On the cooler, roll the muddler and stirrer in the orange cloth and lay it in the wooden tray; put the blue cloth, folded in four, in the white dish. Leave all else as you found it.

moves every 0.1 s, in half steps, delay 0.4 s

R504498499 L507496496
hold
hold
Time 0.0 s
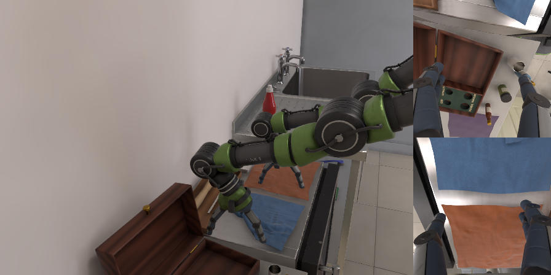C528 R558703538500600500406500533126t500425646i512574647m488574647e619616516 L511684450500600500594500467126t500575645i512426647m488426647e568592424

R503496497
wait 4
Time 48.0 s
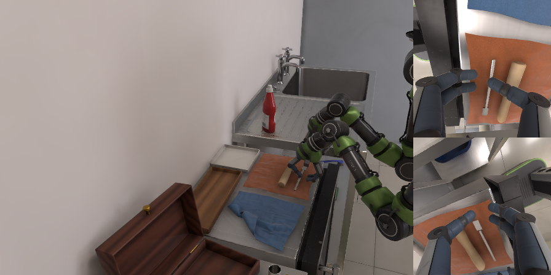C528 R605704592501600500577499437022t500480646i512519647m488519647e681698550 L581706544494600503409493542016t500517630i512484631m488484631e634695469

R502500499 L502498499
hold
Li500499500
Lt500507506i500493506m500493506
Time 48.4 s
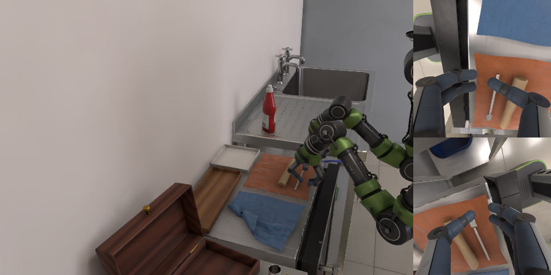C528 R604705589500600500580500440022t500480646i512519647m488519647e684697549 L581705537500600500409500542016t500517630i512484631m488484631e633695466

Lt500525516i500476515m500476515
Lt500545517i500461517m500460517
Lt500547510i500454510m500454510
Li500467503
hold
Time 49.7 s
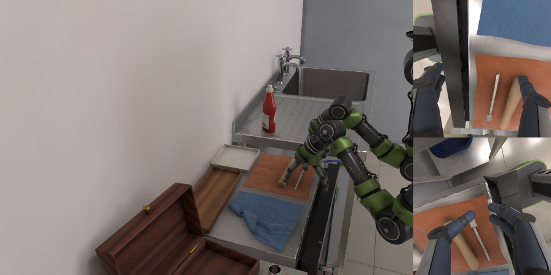C528 R604705589500600500580500440022t500480646i512519647m488519647e684697549 L581705537500600500409500542126t500574646i512428647m488427647e633695467

Lt500481498i500518500m500518500
Lt500484497i500518500m500518500
Lt500488496i500514499m500514499
Lt500491496i500511498m500511498
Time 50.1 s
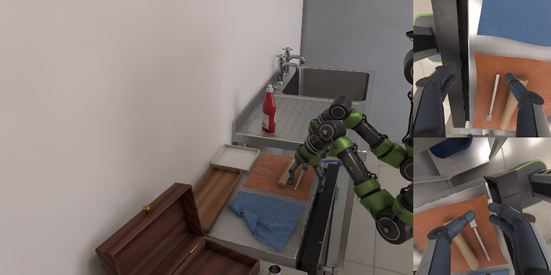C528 R604705589500600500580500440022t500480646i512519647m488519647e684697549 L581705537500600500409500542082t500547651i512448651m488448651e633695467

hold
Lt500498499i500505498m500505498
Li500505497m500505497
Li500505497m500505497
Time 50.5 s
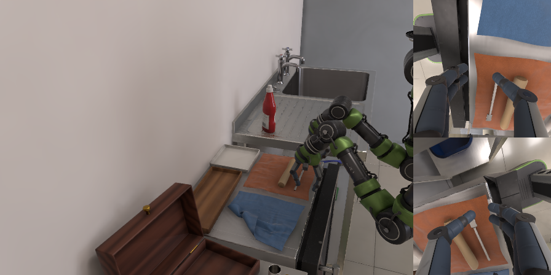C528 R604705589500600500580500440022t500480646i512519647m488519647e684697549 L581705537500600500409500542040t500526648i512468652m488468652e633695467

Li500504497m500504497
R499508496499498498500 L502508496t500499500i500503499m500503499
R498526491497496497500 L505526490499500496500
R498542488498494494500 L508542488498500494500i500501500m500501500
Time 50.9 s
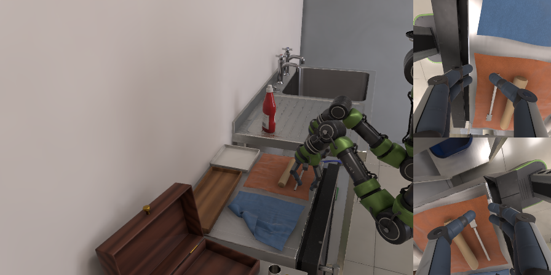C528 R604705589500600500580500440022t500480646i512519647m488519647e684697549 L581705537500600500409500542028t500521646i512476649m488476649e633695467

R500550487498494494500 L508552488498500494500
R499548490 L508548491
R500538494 L505538493
R500524497 L502526496
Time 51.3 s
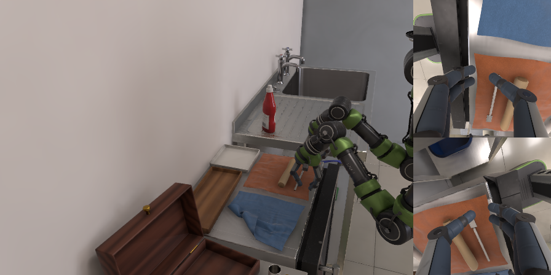C528 R604706588501600500580499440022t500480646i512519647m488519647e684697549 L581706537501600500409501542023t500520646i512480647m488481647e634695466

R502512499
R503508497
hold
Lt500502501
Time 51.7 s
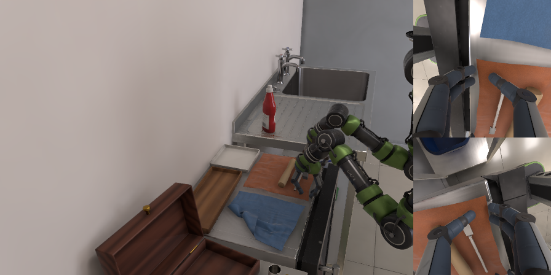C528 R604714587504600499582496443022t500480646i512519647m488519647e687697548 L582714535503600498409504542022t500520646i512481647m488481647e635696462

L503508497
Rt500502501i500495500m500496500 Lt500498501i500505500m500505500
Rt500503501i500494500m500495500 Lt500497501
Rt500504501m500495500 Li500506500m500505500
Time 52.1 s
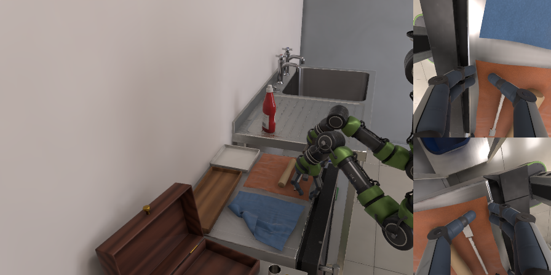C528 R604715587502600499582498443021t500481645i512519647m488519647e688697548 L582715535502600499409502542021t500519645i512481647m488481647e636696462

Rt500504501i500494500m500495500 L503508497497502497500t500496501i500506500m500506500
Rt500504501i500494500m500495500 Lt500496501i500506500m500505500
Rt500504501i500494500m500495500 Li500506500m500506500
Rt500504501i500494500m500495500 Lt500496501i500506500m500506500
Rt500504501i500494500m500495500 Lt500496501i500506500m500506500
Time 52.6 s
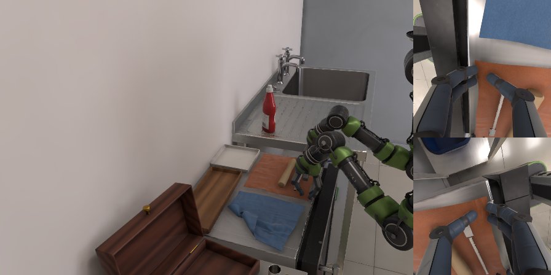C528 R604715587502600499582498443014t500484645i512514647m488515647e688697548 L582715535502600499409502542013t500516645i512485647m488485647e636696462

Rt500505500i500494499m500495500 Lt500496501i500506500m500506500
Rt500499500i500494499m500495500 Lt500501500i500506499m500506499
Rm500494500 Lt500499500i500503499m500502499
Rm500493499 Lt500494498i500506498m500505498
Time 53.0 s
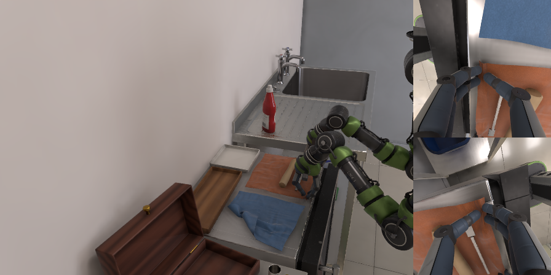C528 R604715587502600499582498443002t500489645i512508647m488510647e688697548 L582715535503600499410503543002t500511645i512492647m488491647e636696462

Rt500503499i500497498m500497498 Lt500490496i500508496m500508496
Rt500507497i500495497m500496497 Lt500488495i500510495m500510495
Rt500511496i500492496m500493496 Lm500509496
Rt500511496i500491496 Li500509496
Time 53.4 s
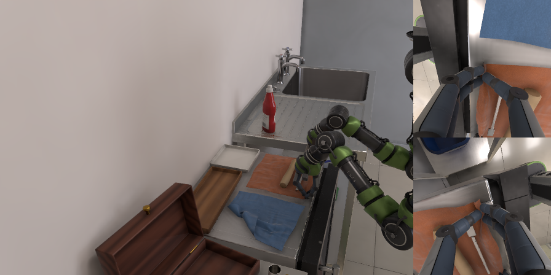C528 R604715587503600499582497443000t500490645i512504647m488506647e688697548 L582714535503600499410503543000t500509645i512495647m488495647e636696462

Lt500490496
hold
hold
hold
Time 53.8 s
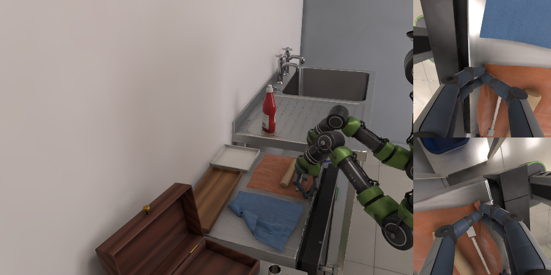C528 R604715587503600499582497443000t500491644i512503647m488505646e688697548 L582715535503600499410504543000t500507645i512496647m488496646e636696462

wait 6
R503504500 L500504497
R497490503 L496492501
R490474506499502496500 L488474505499500498500
R476452512499504496500 L475454511499500496500
R463438518498506494500 L463440516496500493500
R450440524495508488500 L449440523495500488500
R438452529493508482500 L438452529491500484500
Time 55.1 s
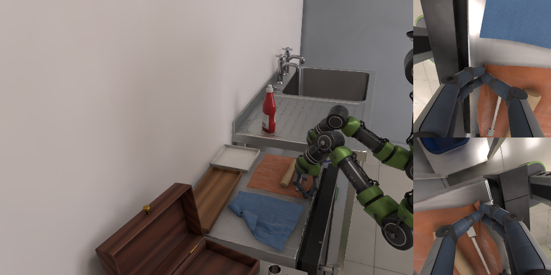C528 R604715587503600499582497443000t500492645i512503647m488505647e688697548 L582715535503600498410504543000t500507645i512496647m488496647e635696462

R428472535491508477500 L429472534492500478500
R422490538489508472500 L423490536488500473500
R425512538491506474500 L422512535489498475500
R429526534492502478500 L426528534490500479500
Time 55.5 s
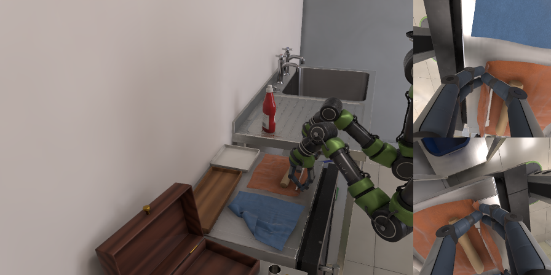C528 R598707589507600497580493441000t500492645i512503647m488505647e675698553 L576707538507600497410508542000t500507645i512496647m488496647e629694470

R441534529494500487500 L441536527495500485500
R454532520496498493500 L454534520498500491500
R473522512 L472524511
R488512505
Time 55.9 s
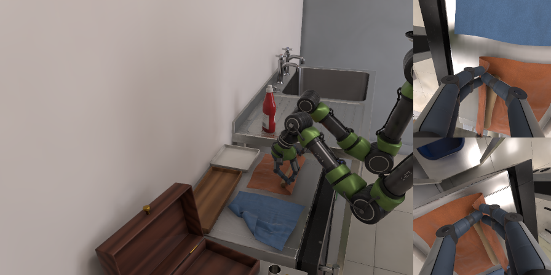C528 R586704595521597491575478438000t500492645i512503647m488505647e654695562 L564704544521597491412523541000t500507645i512496647m488496647e616686482

hold
hold
hold
Rt500509496i500492496m500492496 Lt500491496i500508496m500508496
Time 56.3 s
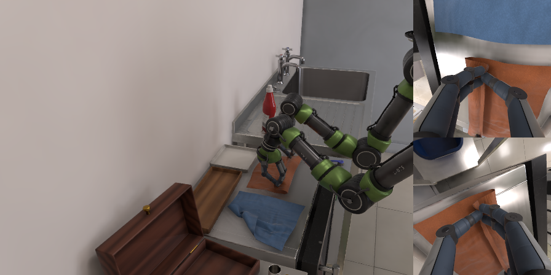C528 R578710599527595488574471439000t500492645i512503647m488505647e646692565 L556709548528595488414530541000t500507645i512496647m488496647e609681487

Rt500502498i500500498m500499498 Lt500499498i500500498m500500498
Rt500491500i500512499m500510499 Lt500510500i500489500m500489500
Rt500485501i500518500m500516500 Lt500516501i500488499m500483500
Rt500484502i500518501m500516501 Lt500516501i500483500m500483500
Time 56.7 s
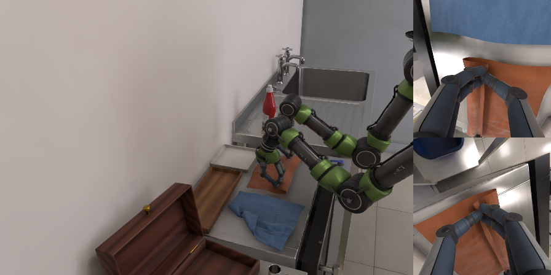C528 R577710600527596488574471439000t500492645i512503647m488505647e646692565 L555710548528595488414530541000t500507645i512496647m488496647e609681487

Rt500491501i500511501 Lt500510501m500489501
Rm500507500 Lt500504500i500493501m500495500
Rm500505500
hold
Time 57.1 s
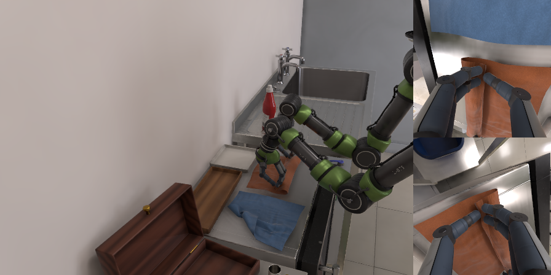C528 R577710600527596488574472439008t500486645i512511646m488512646e646692565 L555710548528595488414530541008t500514645i512489646m488488646e609681487

hold
R497500500 L497500500501500502500
R482502507501500504500m500500501 L482502507501500504500
R466502516505498509500 L466502516503500510500
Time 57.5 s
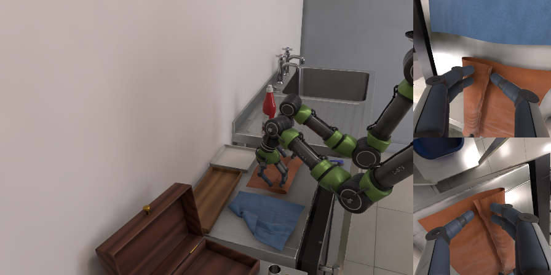C528 R577710600527596488574472439028t500477646i512522647m488523646e646692565 L555710548527595488414530541028t500523645i512478647m488478646e609681487

R449496523507496518500m500498500 L450496524506500516500
R437488530511496525500 L438488529511500525500
R431476533513496531500 L431476533513500531500
R432468531513496534500m500498500 L432468531516500534500
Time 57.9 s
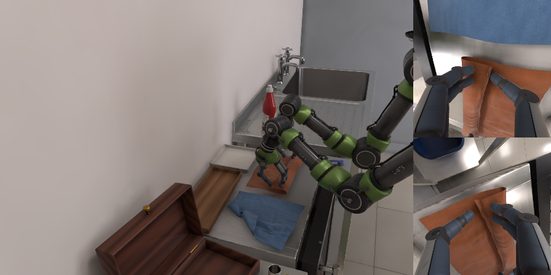C528 R577710600527596488574472439029t500477646i512522647m488525647e645692566 L554710549527596489413529541029t500524645i512478647m488478646e609681487

R441466527513496531500m500499500 L442468528513500531500
R454472520511496525500 L454474520511500525500
R472482513 L472482513
R487490506
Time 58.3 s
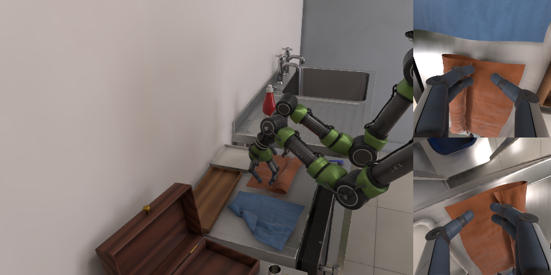C528 R567709605516599493578484440028t500477646i512522647m488523647e642691567 L545709553516599493411517542029t500524645i512478647m488478646e607679489

hold
L500498497501500502500
hold
hold
